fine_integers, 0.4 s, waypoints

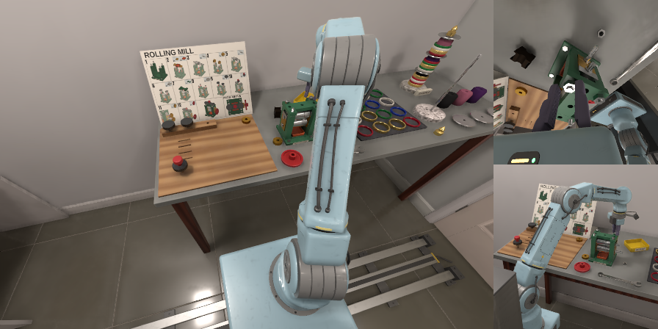R 587 -248 160, 1 0 -100, -72 -69 -1, 24. Base. Camera 14 166 557, 61 -16 -78, -25 -97 0
58680,-24791,16041,-28843,12373,-95,2413,0,0,0

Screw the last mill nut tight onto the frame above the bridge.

57743,-25651,20879,-29451,9695,-88,2714,0,0,0
